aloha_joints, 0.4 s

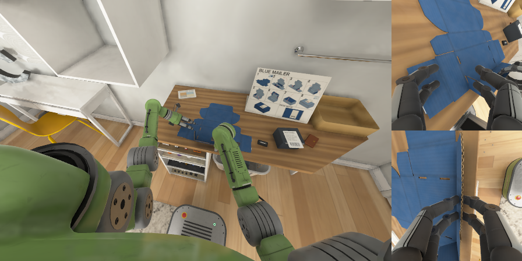R joints -27 -26 79 49 21 -103 -121, 513 -55 44, 34 -1 -94, -94 1 -34, 0, tips 19 0 144, 18 12 145, -18 12 145, -18 -1 145. L joints 19 5 57 29 81 -110 86, 606 164 66, 26 -65 -72, -44 -74 51, 69, tips 18 43 147, 18 -42 147, -18 -43 147, -18 42 147. Torso joints 705. Base. Camera 104 -30 727, 57 17 -81, 24 -97 -3
[0.340, 0.091, 0.997, 0.514, 1.418, -1.911, 1.495, 0.55, 0.018, 0.043, 0.147, 0.018, -0.042, 0.147, -0.018, -0.043, 0.147, -0.018, 0.042, 0.147, -0.476, -0.453, 1.387, 0.847, 0.368, -1.792, -2.116, 0.00, 0.019, 0.000, 0.144, 0.018, 0.012, 0.145, -0.018, 0.012, 0.145, -0.018, -0.001, 0.145, 0.705, 0.000, 0.000, 0.000]

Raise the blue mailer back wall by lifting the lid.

[0.369, 0.019, 1.079, 0.477, 1.469, -1.832, 1.926, 0.55, 0.018, 0.042, 0.146, 0.018, -0.042, 0.147, -0.018, -0.043, 0.147, -0.018, 0.042, 0.147, -0.475, -0.450, 1.386, 0.843, 0.371, -1.794, -2.119, 0.00, 0.018, 0.016, 0.134, 0.018, -0.015, 0.130, -0.018, -0.017, 0.130, -0.018, 0.027, 0.126, 0.704, 0.000, 0.000, 0.000]
